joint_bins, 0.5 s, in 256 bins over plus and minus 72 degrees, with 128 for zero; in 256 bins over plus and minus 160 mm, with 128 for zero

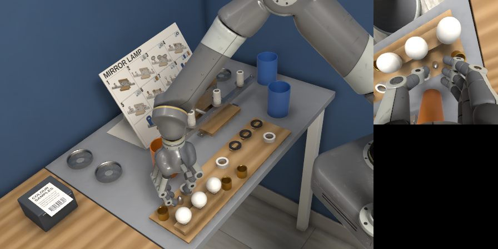R joints -38 40 18 106 -28 41 -31, 383 429 63, 0 3 -100, 6 100 3, 29, tips 0 -27 176, 30 25 178, 0 25 178, -30 25 178. Torso joints 814. Base. Camera -407 665 948, 74 -26 -62, -40 -91 -9

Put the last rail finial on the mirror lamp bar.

125 134 125 127 127 122 132 47 128 128 128 128 128 128 128 128 128 128 128 128 128 128 128 128
